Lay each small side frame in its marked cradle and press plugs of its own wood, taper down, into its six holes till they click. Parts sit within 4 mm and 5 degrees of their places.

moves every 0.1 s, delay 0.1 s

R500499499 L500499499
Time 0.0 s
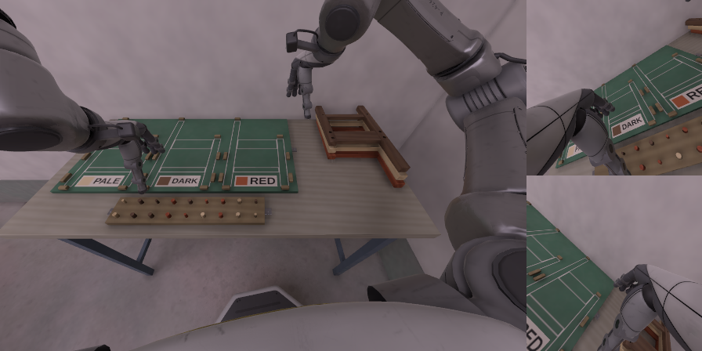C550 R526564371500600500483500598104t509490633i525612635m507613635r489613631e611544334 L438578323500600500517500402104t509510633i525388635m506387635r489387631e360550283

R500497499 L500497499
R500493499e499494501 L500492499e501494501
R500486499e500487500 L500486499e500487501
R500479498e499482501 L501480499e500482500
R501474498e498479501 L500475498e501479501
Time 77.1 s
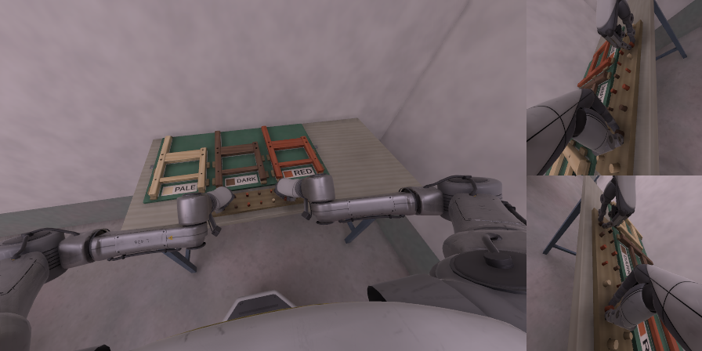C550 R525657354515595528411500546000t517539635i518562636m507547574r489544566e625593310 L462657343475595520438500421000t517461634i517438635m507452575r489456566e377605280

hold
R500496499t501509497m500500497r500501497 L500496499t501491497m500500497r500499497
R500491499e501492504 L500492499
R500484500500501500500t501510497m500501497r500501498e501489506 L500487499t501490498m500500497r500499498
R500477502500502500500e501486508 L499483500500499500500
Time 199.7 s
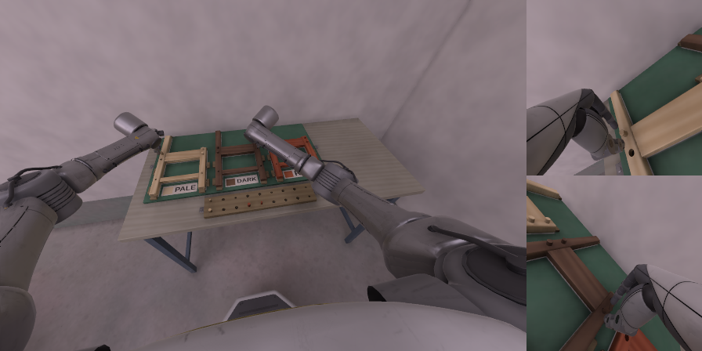C550 R495646426504600502463499593010t516532634i517569636m507547578r489544571e556608331 L376646414495600499527500404010t515468634i517431636m507453579r489457571e382582300

R503504497498502502500r500500501 L502503496
R501503499
L501500499
R502501499500500500500
hold
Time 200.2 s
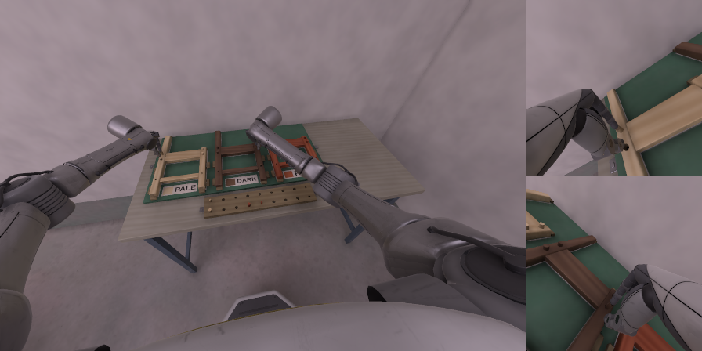C550 R495647425500600500466500594010t516532634i517569636m507547580r489544572e556608331 L376648412499600500526500404010t515468634i517431636m507453580r489457571e381583300

R502501499
R502504498 L501501499
R502506498 L501504498
R503509498 L500506498
R504511499i499499499 L500507498
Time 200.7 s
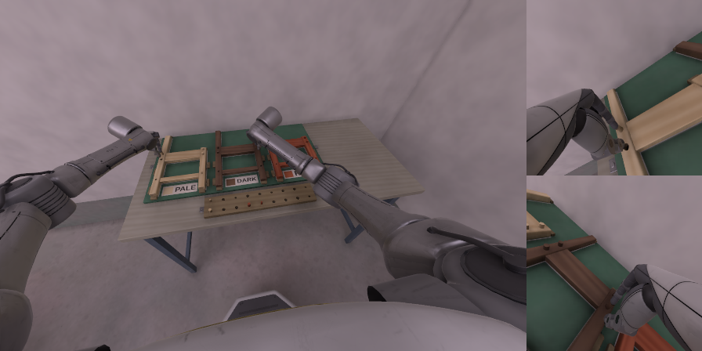C550 R495648425500600500466500594010t516532634i517570636m507547580r489544572e556609331 L376648413499600500526500404010t515468634i517431636m507453580r489457571e382583300

R503511499 L500510498i499499500
R503513499 L500512498
R503515499 L499514498i499498500
R504516500i499503502 L499515497
R504516499i498505502 L500513498
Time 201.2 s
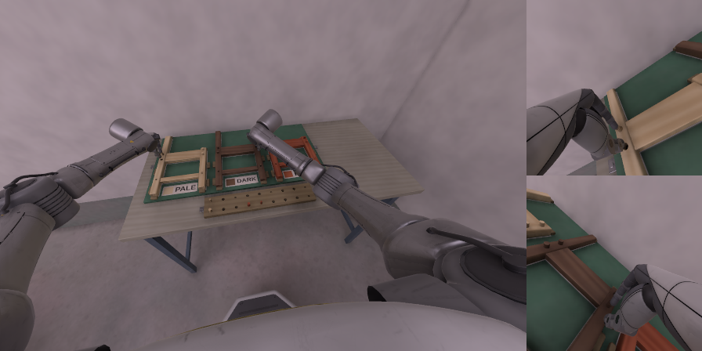C550 R495649427499600501466498594008t516532634i517565633m507547580r489544572e556609332 L375650414499600501526501403010t515468634i516431635m507453580r489457571e383585302

Ri498506503
Ri498507503
Ri498508503
Ri498509503
R505516500i497510503 L500509497
Ri497511503 L500507498
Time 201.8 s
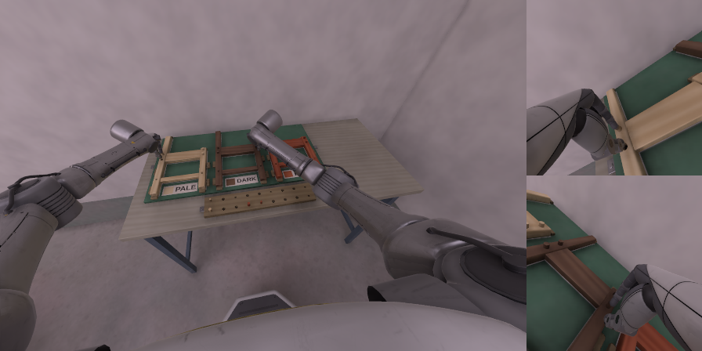C550 R495649427498600502466498594007t516532634i517564634m507547580r489544572e556610332 L375650415499600502526502403010t515468634i516431635m507453580r489457571e383585303

R506517501i497513503 L500505498
R506518501i497514503 L501503499
R504516500i497514503 L501501499
R502514498i497515503 L501499499
R502514497i497516503 L502497499
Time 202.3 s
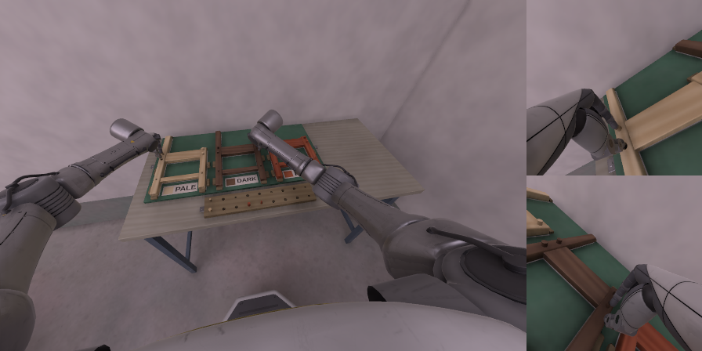C550 R496650427499600502466498594008t516532634i517565635m507547580r489544572e556609332 L376650414499600500526500404010t515468634i516430635m507453580r489457571e383585302

R502514496i497517503 L502495500i500501501
R503514496i496517503 Li500501500
Ri497517503
Ri497517502
hold
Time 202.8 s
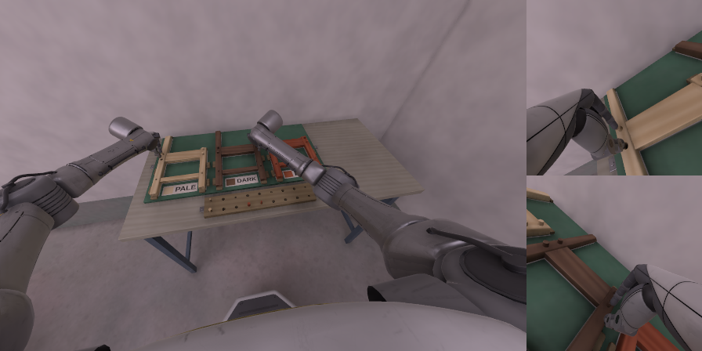C550 R496650427499600502466498594009t516532634i516567635m507547580r489544572e556610331 L376649413499600500526500404010t515468634i516432636m507453580r489457571e382584302

Ri497517502
hold
L501501502
hold
Ri497517502 L502501502
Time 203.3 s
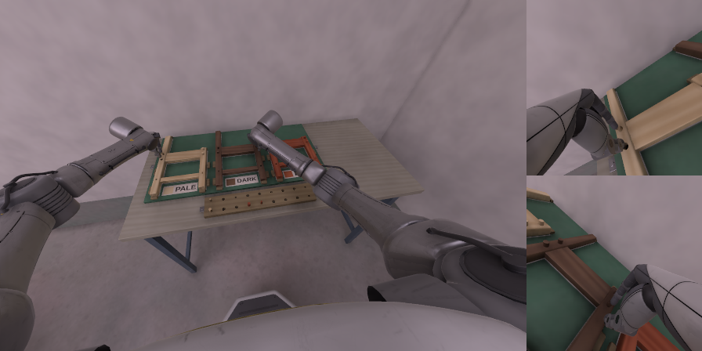C550 R496650427499600502466498594009t516532634i516568635m507547580r489544572e556610331 L376649414499600500526500404010t515468634i516432635m507453580r489457571e383584302

hold
hold
hold
R500504499i497518503 L503489498500502501500
R498494497 L508480494500505501500
R497486488500496498500 L521483483501509503500
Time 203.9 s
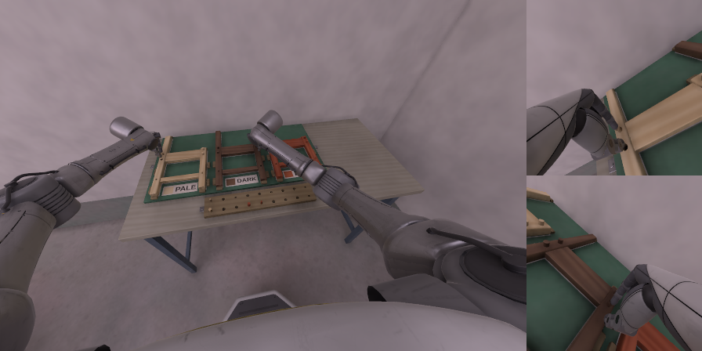C550 R496650426499600501466499594011t516532634i516570636m507547580r489544572e556610331 L376648414499600500525500403010t515468634i516432635m507453580r489457571e382583301

R498478475502492497500i501492499 L533492471501513504500
R501484460503490496500i502485498e523511491 L541497462501515505500e479501475
R504494453503489495500i502487497 L543499461501515504500
R505502450503488495500i501493498 L544503462501516504500
R505503451503488495500 L544504464500516505500
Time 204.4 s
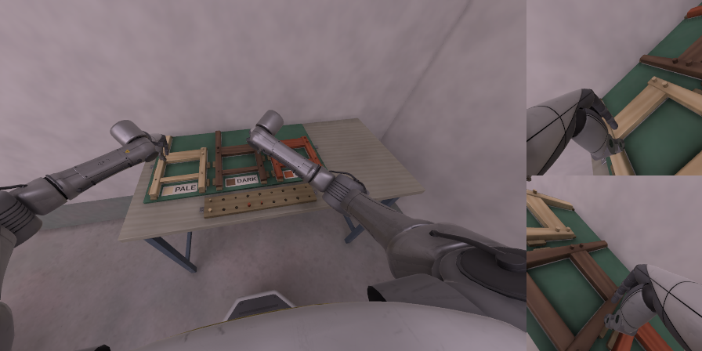C550 R495644412505600505454498589011t516532634i516572636m507547580r489544572e566615326 L392643399491600503504503400010t515468634i516432635m507453580r489457571e370583288

R504503450503488495500 L543504464500516505500
R504502450503488496500 L543503463500516505500
R505502449502488496500 L543503462500516504500
R505502449502488495500 L544503462500516504500e497503493
R505503449503489495500 L544503463501516505500e498503495
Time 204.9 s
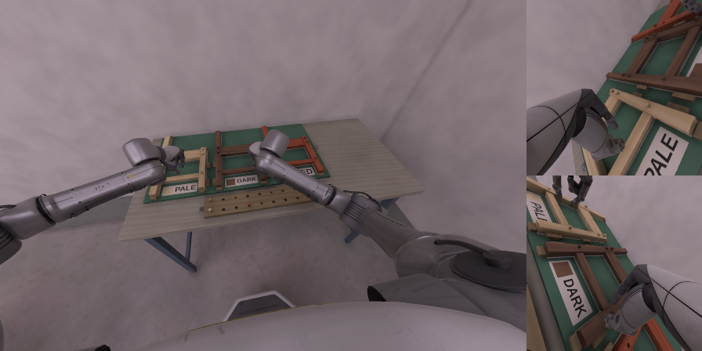C550 R497645386511599513436496577010t516532634i516569635m507547580r489544572e578624315 L413645381484598508475504403010t515468634i516432635m507453580r489457571e365585279

R504503450503489495500 L544503463501516505500
R505502449503488495500 L543503462500516505500
R504503450502488495500 L542503463500516505500
R504508455502489496500e517504485 L540506465500515505500
R503513463502490496500 L537510468500513504500
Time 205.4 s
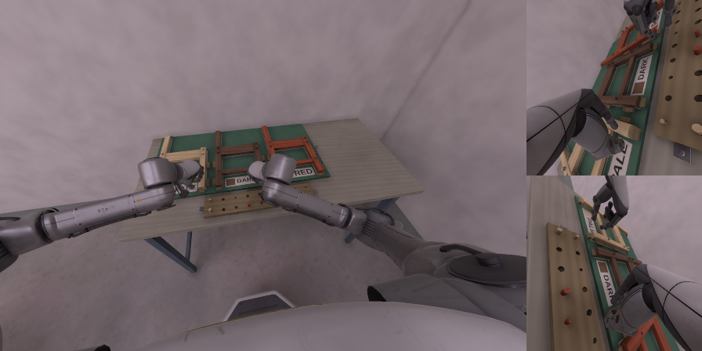C550 R499646359516596523421499561010t516532634i516569635m507547580r489544572e589629304 L437646361477596517446502416010t515468634i516432635m507453580r489457571e366589278

R503517475502493497500 L527516477500511503500
R502518485501496498500 L516520486500508502500
R501516492 L508519493500504501500
R500513496 L504515496
R500510498 L501511498
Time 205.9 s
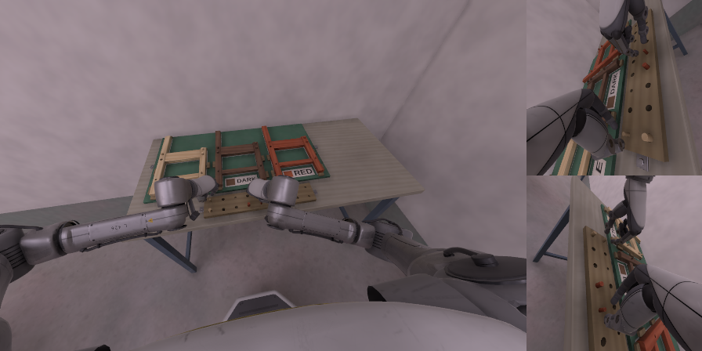C550 R500655350517595527416500554010t516532634i516569635m507547580r489544572e593632298 L447655352476595521435500424010t515468634i516432635m507453580r489457571e369596277

R500508499 L500508499e501502501
L500504499
hold
R501499499
hold
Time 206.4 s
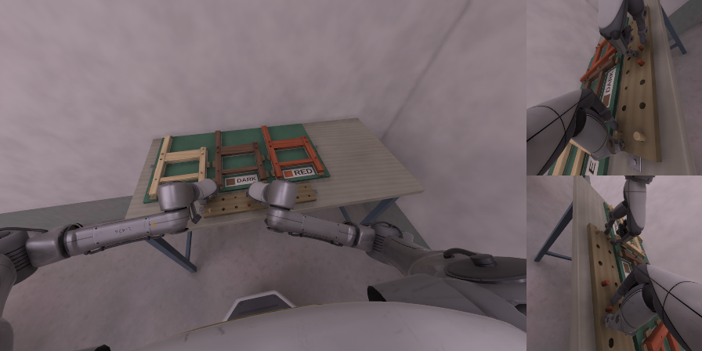C550 R500657350517595527416500554010t516532634i516569635m507547580r489544572e593632297 L447657352476595520435500424010t515468634i516432635m507453580r489457571e369596277

hold
hold
hold
L500499498
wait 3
R500500500t500502500i500498500 L501499501t501496500i501504500
Rt500503500i500496500 L502499501t501495500i501505500
R500499500t500504500 Lt501495500i501505500
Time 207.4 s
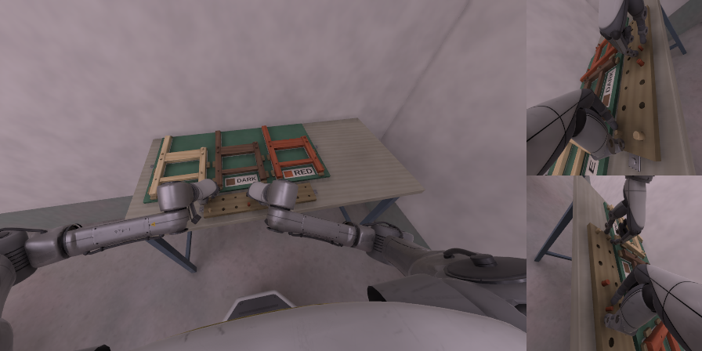C550 R500657350517595527416500554009t516533634i516569635m507547580r489544572e593632297 L447657352476595520435500424008t516467634i517432636m507453580r489457571e369596277

Rt501504500i501496500 L501499500t501495500i500505500
R500499499t501504500i501496500 Lt501496500i500505500
Rt500504500i500496500 Lt501496500i500505500
Rt500503500i500496500 Lt500499500
Rt500503500i500496500 Lt500495498i501505498m500500499r500500499
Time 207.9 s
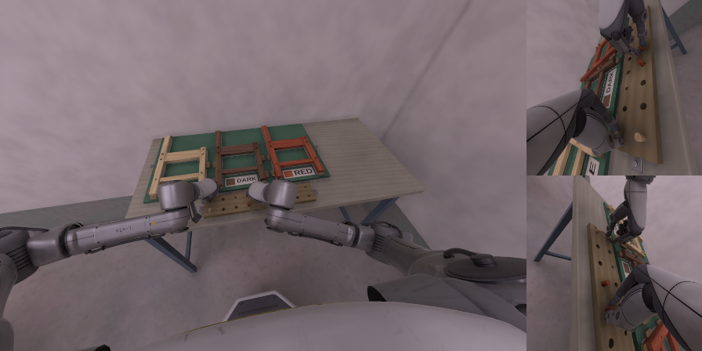C550 R500657350517595527416500554000t517539634i517562635m507547580r489544572e592632297 L447657353476595520435500424000t517461635i517439636m507453580r489457571e369596277

Rt500501500i500498500 Lt501491497i502509497m500500496r500500497
Rt500504499i500496499r500500499 Lt501490497i501508497
Rt501508497i502492497m500500496r500500497 Lt501491497m500500496r500500497
Rt501508497 Lt501491497i501509497m500500497r500500497
Rt501509497i502492497r500500497 Lt501491497m500500497r500500497
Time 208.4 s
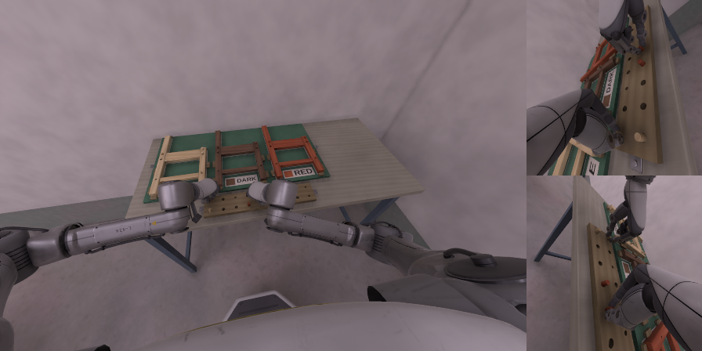C550 R500657350517595527416500554000t517540634i517560636m507547579r489544570e592632297 L447657353476595520435500424000t517460634i517441636m507453576r489457568e369596277

Rt501509498m500500497r500500497 L500498499t501492498m500500497r500499497
R501495499t501509498m500500497r500500497 L500495499
R501491499t501508498m500500497r500500497 L501491499t501491498m500500497r500499497
R500484500500501500500t501508497m500500497r500501497 L501485499500498500500
R501478502500503500500 L499478501500496500500t501491497m500500497r500499497
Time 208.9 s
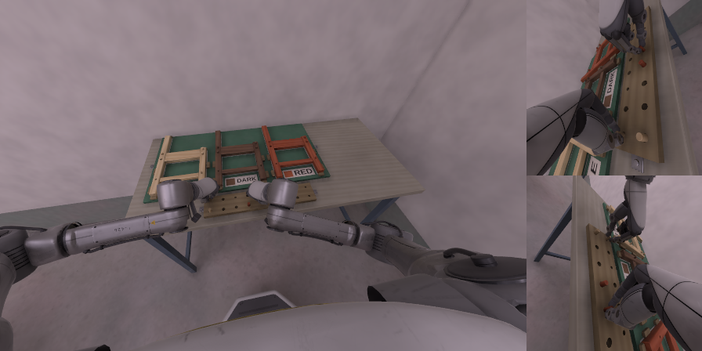C550 R500656350517595527416500554000t517541634i518560635m507548573r489544565e592632298 L447656352476595520435500424000t517460634i517441636m507453572r489456564e369596277

R504472511500506500500m500500497r500501497 L490472506500492500500
R509471523500508500500 L481471512500487500500t501491497m500499498r500499499
R514478537500510500500t501508498m500501497r500501498 L469478521500484501500
R518489546500512500500 L460488527500483501500
R520495551500513500500 L455495529500482500500e496489501
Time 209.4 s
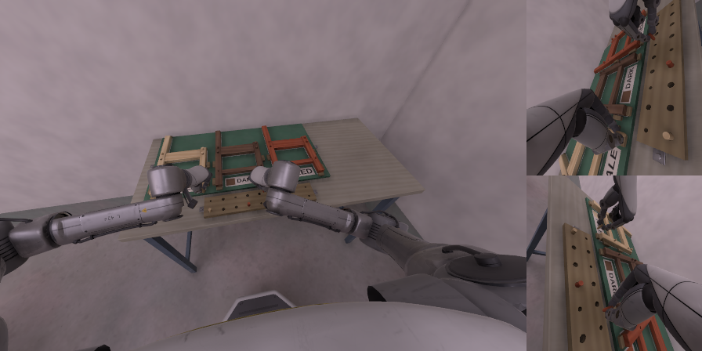C550 R503644359520595524422500563000t517541634i518560635m507548569r489545561e590628305 L439644358473595516449500414000t517460634i517441636m507452568r489454561e367590279

R520496552500513500500i500492497r500501499 L454496529500481500500
R520497552501512500500 L454496530501482501500
R520497552501512500500 L455497529501482501500
R519497550501512500500e494485519 L457497528501483501500
R518497546501511500500 L461497525500484500500t501492498r500499499
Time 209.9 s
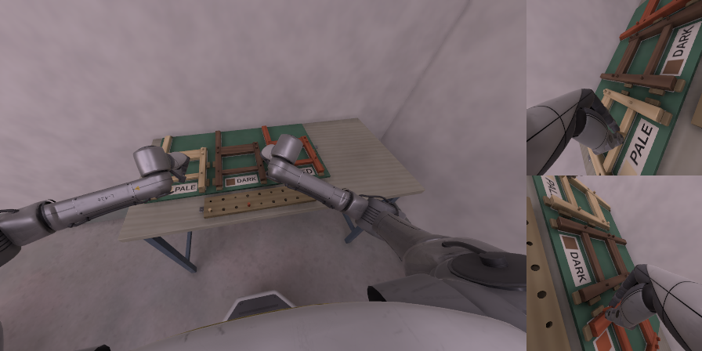C550 R514642386525595518438501579000t517541634i517560635m507549568r489547560e588622313 L415642373469595506480500402000t517460634i517441636m507452568r489454561e365586280

R515500537501508500500 L469499520500488501500
R511502526501506500500 L477501514501491501500t501491497
R507505514 L487504508501495501500
R503506506 L495506502
L500504500
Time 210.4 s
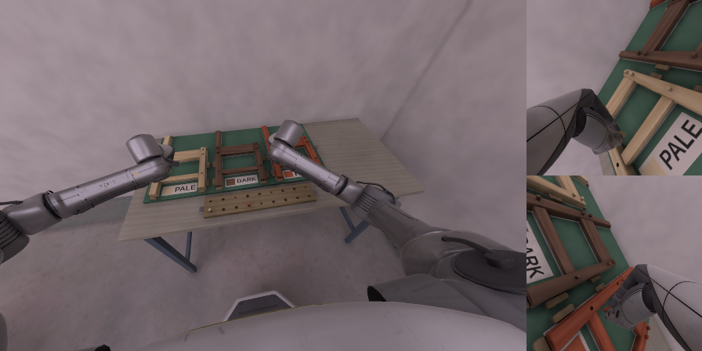C550 R520643403527595515450501586000t517541634i517560635m507549568r489547560e585617319 L400643382468595499500499400000t517460634i517441636m507452568r489453560e367585282

R501501499501500500500 L501501499
hold
hold
R498501497502500501500 L490501496501500500500
R496504495 L479503492502500500500e490496487
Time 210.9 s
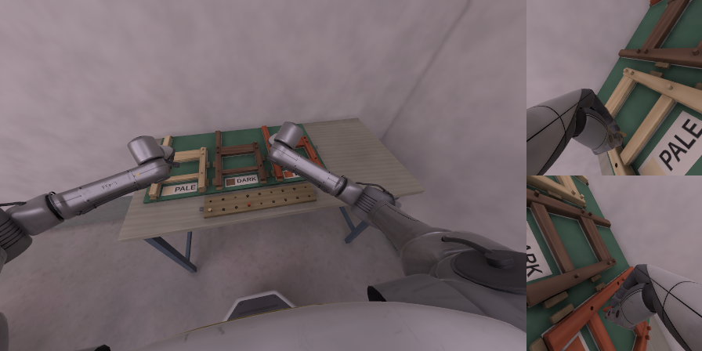C550 R521644403527595515450500586000t517541634i517560635m507549568r489547560e585618319 L400644382468595500500500400000t517460634i517441636m507452568r489453560e368586283

R495506493503500501500 L468505488502500500500
R496506493503500501500 L465506487502500500500
R497505494503500501500 L470505489502500500500
R498504496502500501500 L480504492502500500500
R500506498 L491505495
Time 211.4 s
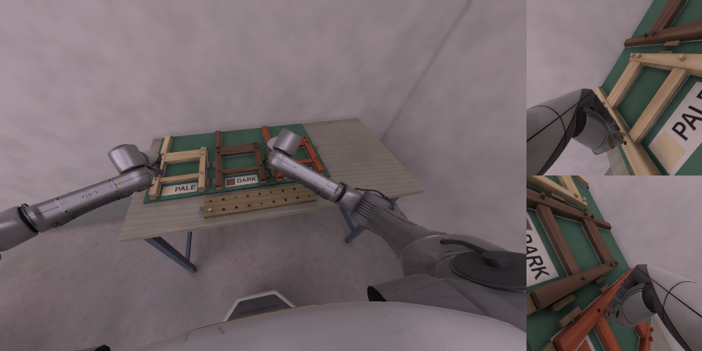C550 R518647401526595520450495586000t517541634i517560635m507549568r489547560e585621316 L385647378468595503500503400000t517460634i517441636m507452568r489453560e361584273

R501507499 L497507498
R501506500 L500505500
R501504501 L500504500
R501502500 L500502500
R501502499 L501501499
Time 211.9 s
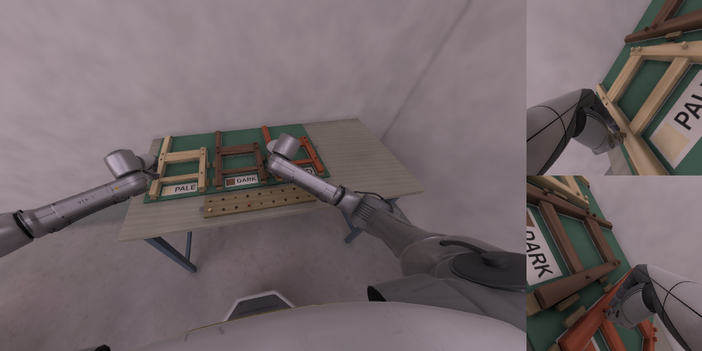C550 R518650401525595520450495586000t517541634i517560635m507549568r489547560e585622314 L382650377468595504500504400000t517460634i517441636m507452568r489453560e361586271

hold
L501500499
hold
hold
Rt502510497i502490497 L501500499t501490497i502510496
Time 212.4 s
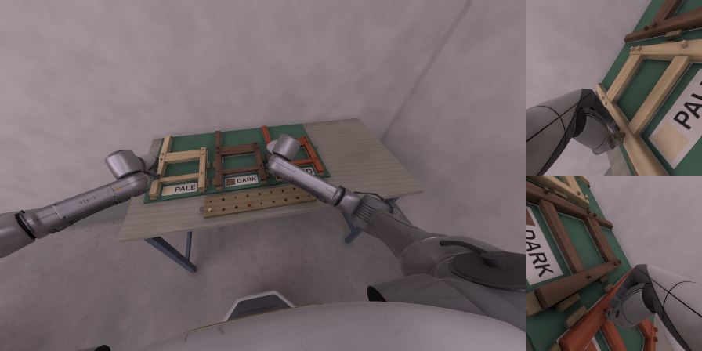C550 R518651401525595521450495586000t517541634i517560635m507549568r489547560e585622314 L382651377468595504500504400000t517460634i517441636m507452568r489453560e361586271

R501501499t502513496i502488496 L501501499t501487496i502513495
R501502499500502500500t502513495i502487495 L501502499500498500500t501487496
R501502499500505500500 L500502499500495500500t501487496i502513495
R501502499500511500500t502512496 L500502499500489500500t501487496
R501502500500516500500 L501502500500484500500t501487496
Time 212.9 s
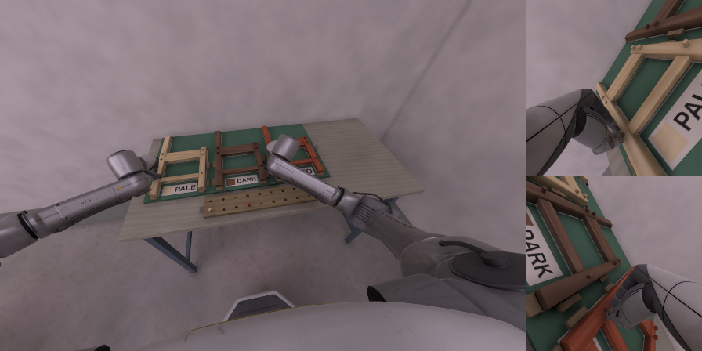C550 R518651401526595520452495588000t517542634i517560635m507549568r489547560e583623314 L382651377468595503503504400000t517459634i517441635m507452568r489453560e361587272

R500502500500519500500 L501501500500481500500t501487496e512510514
R500501500500519500500t502513496 L501501500500481500500t501487495
R500501500500512500500 L501500500500488501500t501487495
L501500500t501487496
Lt501487496
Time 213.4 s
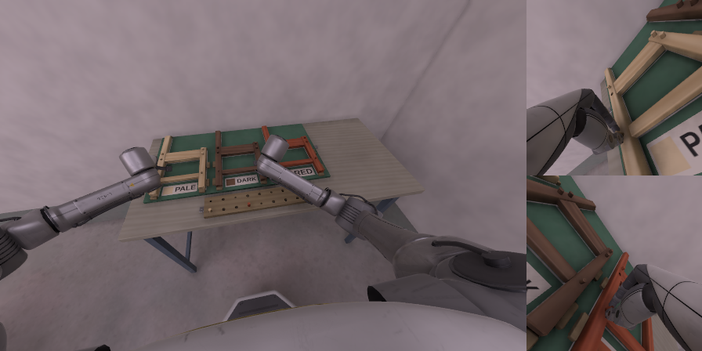C550 R518652401530595512479495598000t517541634i517560635m507549568r489547560e574625314 L382652377469595494531504405000t517459634i518441635m507452568r489453560e366591277

Lt501487496
Rt501510497i501490497 Lt501490497i502510497
R501500499500501500500t500503499i500497499 Lt500497499i500503499
Rt500499500i500501500 L501499500t500501500i500499500
hold
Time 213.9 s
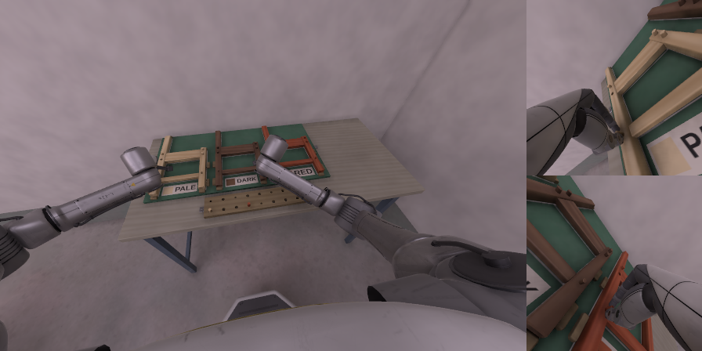C550 R518652401530595512479495598000t517541634i517561636m507549568r489547560e573625315 L382652377468595494531504405000t517460634i517440636m507452568r489453560e366591277

Rt500499500 Lt500501500
Rt500499500i500501500 Li500499500
Rt500497500i500503500 Lt500502500i500497500
Rt499494500i499507500m500499503r500499503 Lt499506499i499492499m500500502r500501503
R501498500t499494500m500498505r500499506 L500498499t499507500i499492500m500503505r500501505
R501496500500500501500m500499507r500499506 L500496499500500499500t499504500m500501507r500501506
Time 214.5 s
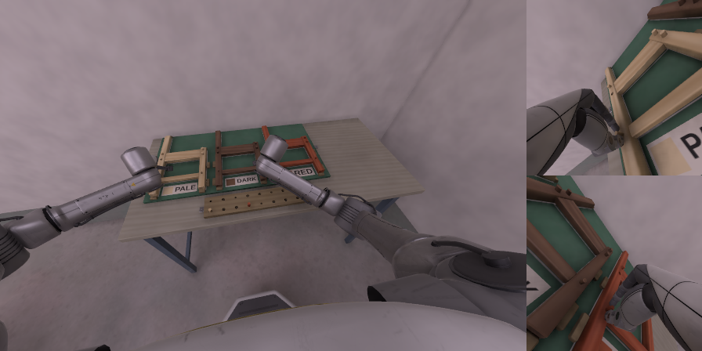C550 R518652401530595511479495598004t516536634i517565635m507548569r489546561e573625314 L382652377468595494531504405004t516464634i517437635m507452569r489454561e366591277

R502494499499499502500r500499506 L500494499500500497500m500500504r500501506
R503490499498498507500m500500503r500498505 L500489499501501493500m500500502r500501505
R503486499496498511500m500500502 L499486497502502489500m499500502r500502504
R505487497495498513500m500500502r500499502 L500487494503502486500
R505490493494498513500m500500502 L500491491503502486500m500500502
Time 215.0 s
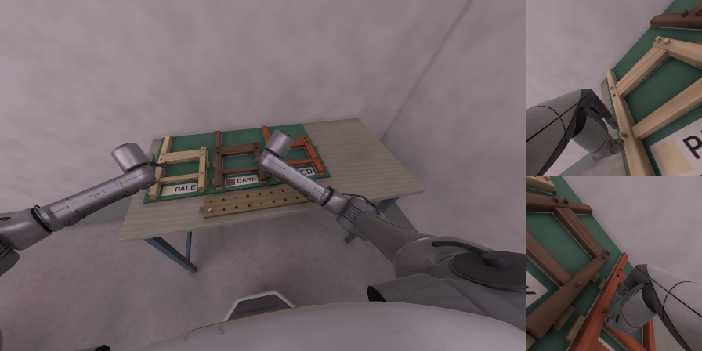C550 R518647401519598508478496597009t516533634i517569636m507547576r489543570e576625314 L382648376480598496529502404010t515468634i517431636m507454576r489457570e362588272

R505495491494498513500m499500502 L502495488503502486500m500500502r500500501
R504499490495498513500m499500502 L502498488503502487500m500500502
R503503493497498508500m500500502 L502501492502502492500m500500503
R502504497499499503500 L501503496500501497500
L501502500m500499502
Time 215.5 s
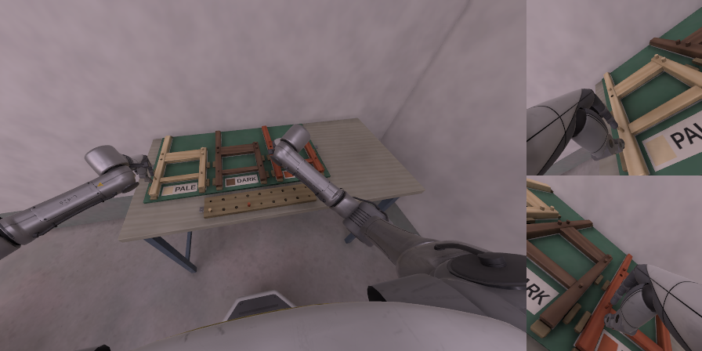C550 R519647397500600501475500597009t516533634i517569636m507546579r489543571e580627310 L383647373499600500526501404010t515468634i517431636m507454579r489457571e358587265

L501501500
hold
hold
hold
hold
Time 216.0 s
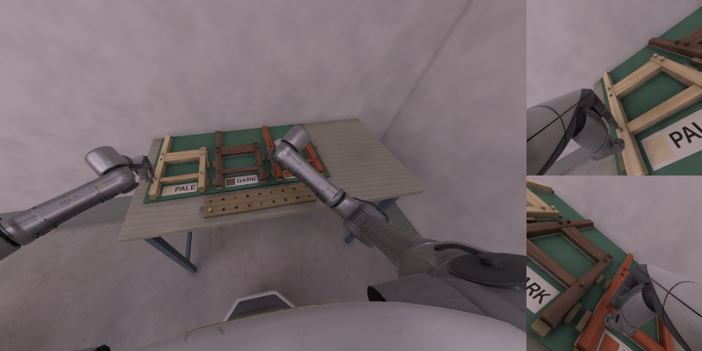C550 R519647397500600500475500597009t516533634i517569636m507547580r489543571e580627310 L383647372500600500526500403010t515468634i517431636m507453580r489457571e359587265

R502503499e502499501 L500502499
R502506499e503499500 L500505499
R502507499 L500507499
R503510499 L500510498
R503513500 L500512498
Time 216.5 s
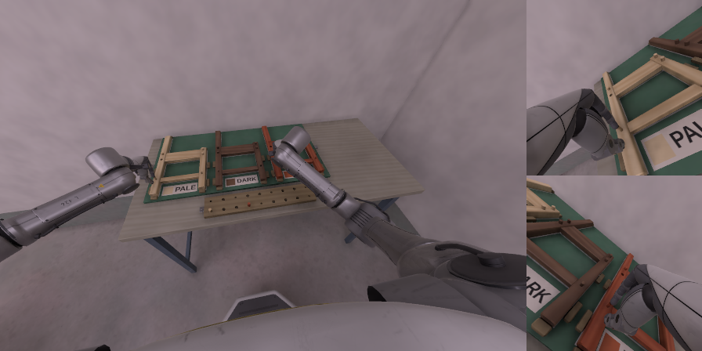C550 R519648398500600501474499597008t516533634i517568635m507547580r489543571e581627310 L383648373500600501526501403010t515468634i517431635m507453580r489457571e359588265

R503514500i499502501 L500514498
R503514499 L500512499i499499500
Ri499502501
Li499498501
hold
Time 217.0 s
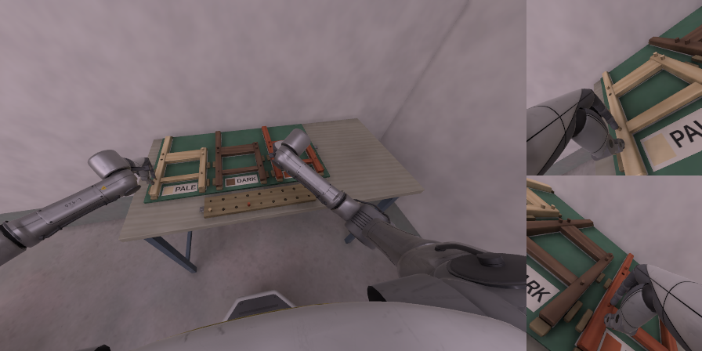C550 R519650398499600502474498597009t516533634i516568635m507547580r489543571e581628310 L382650374500600502526502403009t515468634i517432634m507453581r489457571e359589266

hold
R500500499 L503497498498501500500i499497501e498493503
R497491497498499499500 L508487497498503501500
R491484490500495498500 L520481493500508503500
R486480479502491496500i500499500 L532482485501513504500i500501500
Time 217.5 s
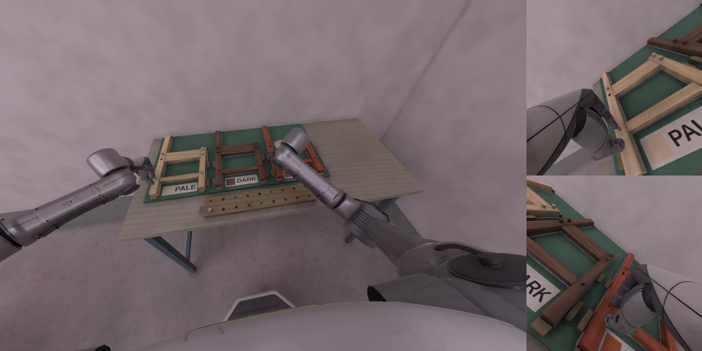C550 R518648397500600501473499596010t516533634i516570636m507547580r489543571e581627310 L385647372498600500523501403011t515468634i516430636m507453581r489457571e358585264

R481487468503487495500i500499499 L542490478501516505500
R478496463503486495500 L545497477501518506500
R477502462503486495500 L546502477501518506500
R477503462503486495500 L545503478501518506500
R477503461503485495500 L545502477501518506500e503504504
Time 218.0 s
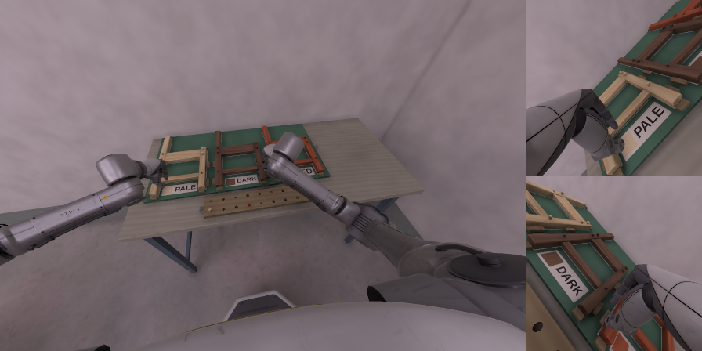C550 R508644381508599508452497587009t516533634i516569635m507547580r489543571e581630306 L406644362489599505493504400010t515468634i516431636m507453581r489457571e358587262

R477502460504485494500 L546501476501518506500e504504506
R478502460504485495500 L546501476501518505500e505506507
R478502461503486495500 L546502476501518505500
R478503462503486495500 L545502477501518506500
R478504463503486495500 L545502477501518506500
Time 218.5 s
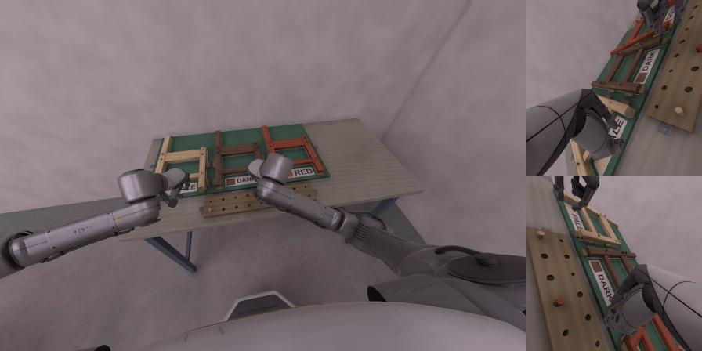C550 R497645363514597518432497573009t516533634i516569635m507547580r489543571e581632304 L426645352482598512464504407010t515468634i516431636m507453581r489457571e360590265

R481509467502487495500 L543504478500517505500
R486514474502489496500 L540508479500516505500
R491517483501492498500 L530514484501513504500
R496516490501495499500 L519519489501510503500
R499514495 L509519494
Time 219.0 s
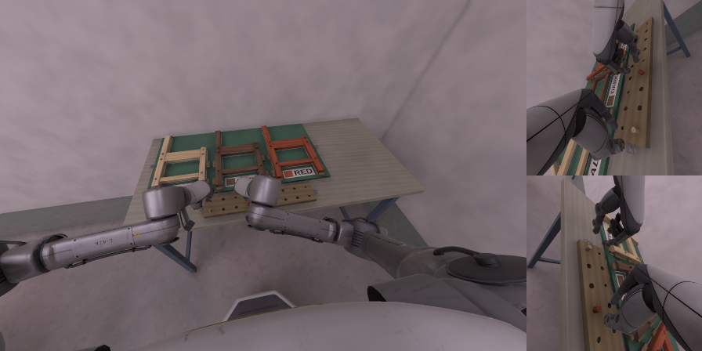C550 R488651348517595526418499557009t516533634i516569635m507547580r489543571e579635300 L447650341476595520437501422010t515468634i516431636m507453581r489457571e366598270

R500512497 L505515497500502500500
R500509499 L502512498e502503500
R501507500 L501509499e501501500
R501504500 L500504500e501501500
hold
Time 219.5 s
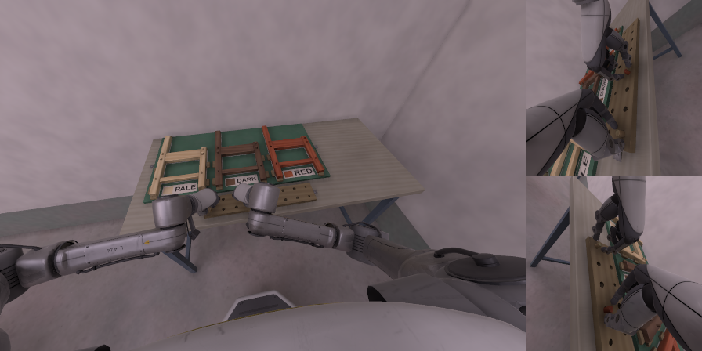C550 R487657347517595526417500556009t516533634i516569635m507547580r489543571e580636298 L449657340476595521435501424010t515468634i516431636m507453581r489457571e367601269

hold
hold
R500499499t500503500i500498500 L501500500t501497500i501505500
Rt501505500i501496500 Lt501495500i501506500
R500500500 Li501506500
Rt501505500i500496500 Lt501496500i501506500
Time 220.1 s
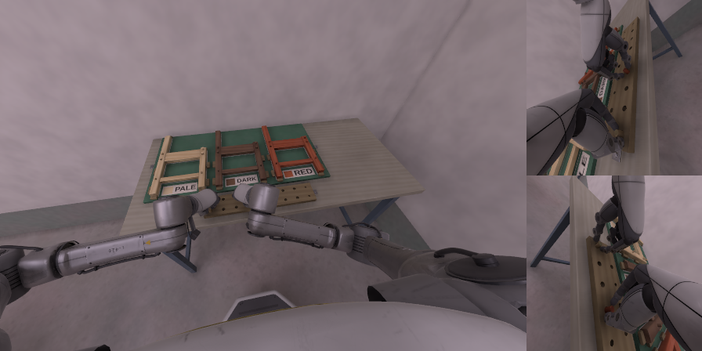C550 R487657347517595526417499556004t516536634i517566635m507547580r489543571e579636298 L449657340476595521435501424004t516465634i517436636m507453581r489457571e368601269

Rt501504500i500496500 Lt501496500i501506500
Rt501504500i500496500 Lt500499500i500503499
Rt500502499i500499499 L501499500t500495498i500506497m500500498r500500499
Rt501506498i501495498m500500499r500500499 Lt501491497i501509496m500500496r500500497
Rt500509497i501492497m500500496r500500497 Lt501491497
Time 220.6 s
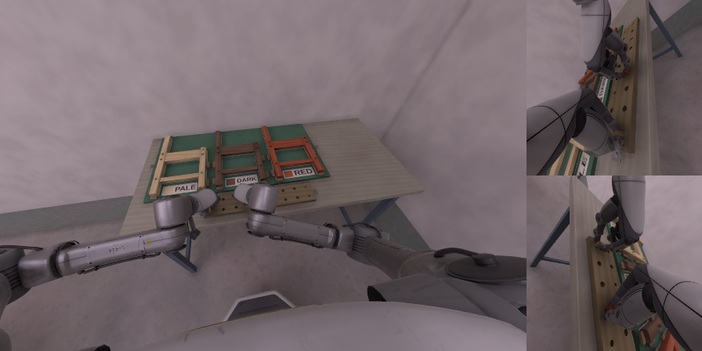C550 R487657348517595526417499556000t517539634i517564635m507547580r489543571e579636298 L449657341476595521435501424001t516463634i517439635m507453579r489457571e368601269

Rt500508497 Lt500491498m500500497r500500497
Rt500508497m500500497r500500497 Lt500492498m500500497r500500497
Rt500508498m500500497r500500497 Lt500492498m500500497r500500497
Rt500508498m500500497r500500497 Lt500492497m500500497r500499497
R501498499t500508498m500500497r500501497 L501499499t500491497m500500497r500499497
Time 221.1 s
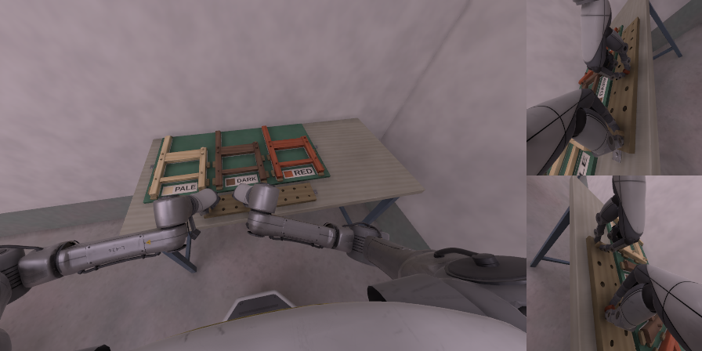C550 R487657348517595526417499556000t517539634i517563635m507547574r489543566e579636298 L449657341476595521435501424000t516463634i517440635m507452574r489457566e368601269

R501495499t500508497m500500497r500501497 L501496499
R500492499e499496506 L501491499t500492498m500500497r500499497
R500487499t500508498m500500497r500501497 L500485499500499500500
R501482501500501500500 L499479501500497500500t500492498m500500497r500499498
R503476506500503500500t500508498m500501497r500501498 L495473509500495500500t500491498m500499497r500499499
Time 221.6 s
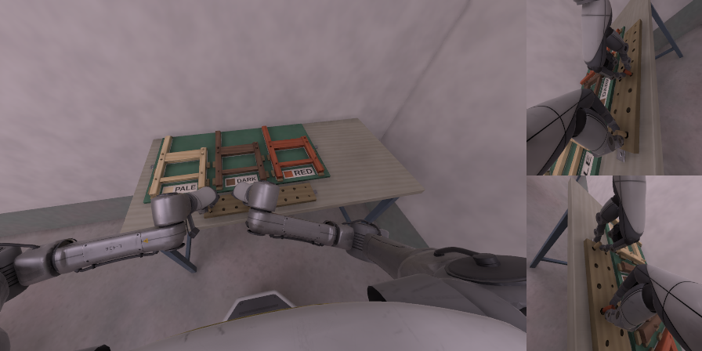C550 R487654347517595526417499556000t517540634i517563635m507547570r489545562e579635300 L449653340476595521436501423001t516463634i517440635m507452570r489455561e367600270

R504471513500505500500 L488471519500493501500t500491498r500499499
R508474527500506500500 L480478531500491501500t500491497
R512481540500506500500 L474489540500490500500t500492497
R514488548500506500500 L471495544500489500500t500492497e501487514
R515491549500507500500 L470497544500489500500t500492498
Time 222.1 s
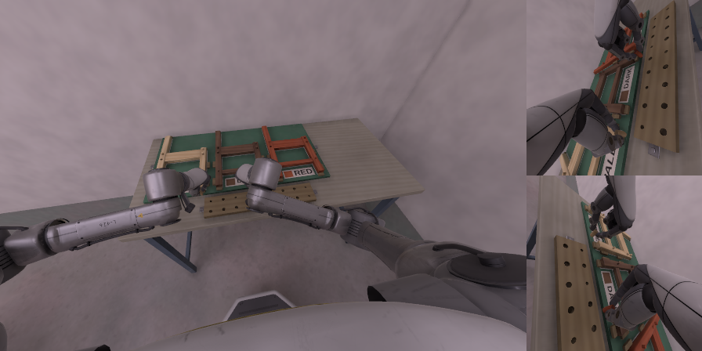C550 R491642361519595524423500563000t517540634i517563635m507548568r489545560e577630308 L439644355473595517448500415001t516463634i517439635m507451568r489454560e366593276

R515492549501507500500 L470497545500490500500t500492498
R515492549501507500500 L470497544501490500500t500492498
R515492550501507500500 L470497544501489501500t500491498
R515492550501507500500e498481520 L471498544501489501500t500491498
R515493549501507500500 L471498545501490500500t500491497
